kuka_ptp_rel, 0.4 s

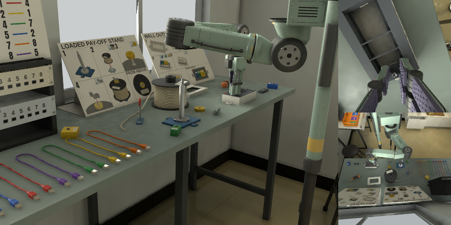R joints -14 98 89 130 83 86 16, 458 -285 57, 0 0 -100, -75 66 0, 16. Torso joints 616. Base. Camera 94 1282 464, 37 -88 -31, -92 -39 1

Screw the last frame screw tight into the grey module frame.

PTP_REL {A1 -0.10, A2 1.55, A3 1.26, A4 -0.80, A5 -0.57, A6 -1.90, A7 -49.72}
SET_torso({t1 2.6})
